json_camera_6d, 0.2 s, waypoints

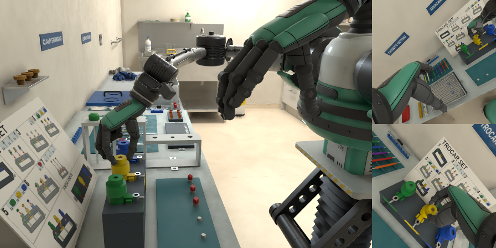R -155 76 719, -3 94 33, -92 10 -37, 24, tips 14 24 125, 25 62 126, 6 64 125, -10 43 56, -22 42 51. L 109 -24 405, -2 95 32, 99 -2 11, 96, tips 15 12 123, 21 -106 124, 4 -106 125, -13 -107 122, -28 -104 102. Base. Camera 483, 2 -95 -32
{"right": {"position": [-0.155, 0.076, 0.719], "rotation": [0.382, 0.316, -0.868, -0.923, 0.096, -0.372], "gripper": 0.024, "thumb": [0.014, 0.024, 0.125], "index": [0.025, 0.062, 0.126], "middle": [0.006, 0.064, 0.125], "ring": [-0.010, 0.043, 0.056], "little": [-0.022, 0.042, 0.051]}, "left": {"position": [0.109, -0.024, 0.405], "rotation": [-0.108, -0.322, 0.941, 0.994, -0.018, 0.108], "gripper": 0.096, "thumb": [0.015, 0.012, 0.123], "index": [0.021, -0.106, 0.124], "middle": [0.004, -0.106, 0.125], "ring": [-0.013, -0.107, 0.122], "little": [-0.028, -0.104, 0.102]}, "base": [0.000, 0.000, 0.000]}

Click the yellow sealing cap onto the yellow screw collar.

{"right": {"position": [-0.155, 0.077, 0.719], "rotation": [0.381, 0.316, -0.869, -0.924, 0.094, -0.371], "gripper": 0.027, "thumb": [0.014, 0.022, 0.125], "index": [0.025, 0.064, 0.126], "middle": [0.006, 0.067, 0.125], "ring": [-0.011, 0.043, 0.056], "little": [-0.022, 0.042, 0.051]}, "left": {"position": [0.110, -0.023, 0.405], "rotation": [-0.108, -0.320, 0.941, 0.994, -0.015, 0.109], "gripper": 0.096, "thumb": [0.015, 0.012, 0.123], "index": [0.021, -0.106, 0.124], "middle": [0.004, -0.106, 0.125], "ring": [-0.013, -0.107, 0.122], "little": [-0.028, -0.104, 0.102]}, "base": [0.000, 0.000, 0.000]}
